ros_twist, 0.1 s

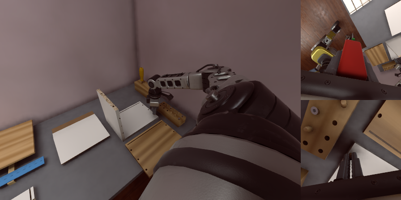R 381 -534 800, 0 0 -100, -51 86 0, 6. L 326 52 1237, -14 -8 -99, 51 -86 0, 42. Base. Head -55 40. Camera 89 -70 1349, 44 -63 -64, -82 -57 0

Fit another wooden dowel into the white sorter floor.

right_twist: {linear: {x: 0.000, y: -0.001, z: -0.042}, angular: {x: 0.00, y: 0.00, z: 0.00}}
right_gripper: {position: 0.000}
left_twist: {linear: {x: 0.000, y: 0.000, z: 0.000}, angular: {x: 0.00, y: 0.00, z: 0.00}}
left_gripper: {position: 0.032}
cmd_vel: {linear: {x: 0.000, y: 0.000}, angular: {z: 0.00}}
head: {pan: 0.00, tilt: 0.00}
